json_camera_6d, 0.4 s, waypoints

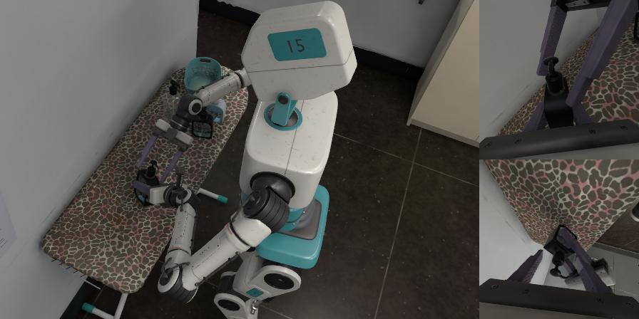R -295 39 1673, -51 86 1, 86 51 -7, 82. L -328 83 1714, -66 -18 73, 75 -10 66, 45. Base. Camera 2207, 10 -62 -78
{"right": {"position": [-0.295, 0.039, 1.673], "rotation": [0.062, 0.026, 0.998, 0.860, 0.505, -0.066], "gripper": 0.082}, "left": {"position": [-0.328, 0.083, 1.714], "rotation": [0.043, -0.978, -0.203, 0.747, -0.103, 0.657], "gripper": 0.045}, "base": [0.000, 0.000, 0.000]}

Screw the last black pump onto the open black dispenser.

{"right": {"position": [-0.295, 0.037, 1.672], "rotation": [-0.305, -0.368, 0.878, 0.843, 0.324, 0.429], "gripper": 0.082}, "left": {"position": [-0.328, 0.083, 1.713], "rotation": [0.042, -0.977, -0.210, 0.748, -0.108, 0.655], "gripper": 0.035}, "base": [0.000, 0.000, -0.001]}
